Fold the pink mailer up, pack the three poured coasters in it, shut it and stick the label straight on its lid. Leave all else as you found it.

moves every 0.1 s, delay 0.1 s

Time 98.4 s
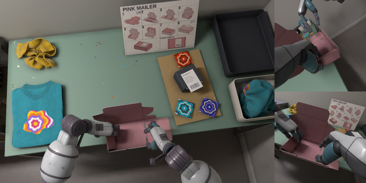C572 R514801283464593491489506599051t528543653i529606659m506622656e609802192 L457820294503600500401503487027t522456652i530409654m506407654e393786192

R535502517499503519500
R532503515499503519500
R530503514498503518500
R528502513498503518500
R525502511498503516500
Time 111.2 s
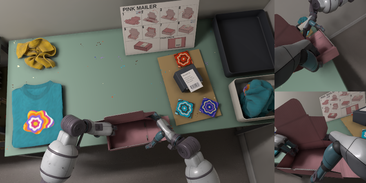C572 R509819297421561492494505600119t521474645i530642646m506642647e600815174 L456821295501600500401501486004t522446650i530422654m506422652e392786192

Rt498490491i501513488m500510491 Lt501484494m500506498
Rt500492492i500513487m500510492
Ri499507493
Rt501498496i499501499
Rt500499498i499498503 Li500514495m500507497
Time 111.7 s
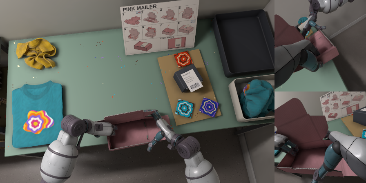C572 R509819297422562491493505600119t521460634i531659631m506657636e600815174 L456821295501600500401501486004t522446651i530422654m506422653e392786192

hold
hold
hold
hold
R503498500
R509492501 L500502500
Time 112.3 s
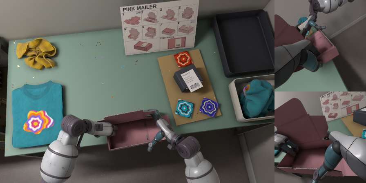C572 R509819297422562491493505600119t521459632i530657634m506657635e600815174 L456821295501600500401501486004t522446651i530422654m506422653e392786192

R516486502 L500504500
R521482502 L500505500
R524481501500500499500 L500506500
R526478499501499498500
R530475497502498497500
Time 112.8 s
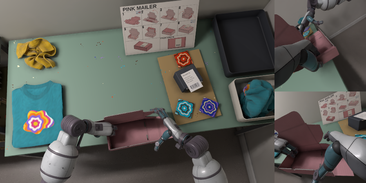C572 R518811297422562492494505600119t521459632i530657634m506657635e606812175 L456821295501600500401501486003t522446651i530422653m506423652e392786192

R533474493503498495500
R533474491503498493500
R528478491503498493500 Li500513496m501508497
R519484494502498496500
R509493498501498498500
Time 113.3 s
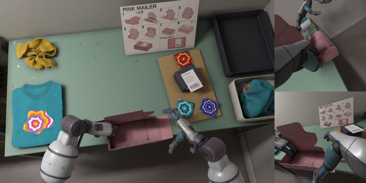C572 R534799293429570493491500600119t521459632i530657634m506657635e620805174 L456821295502600500401502486003t522446651i530422654m506423652e393786192

hold
R500501501
hold
Rt503501501i500501500
Rt532521511i502505497m500504500
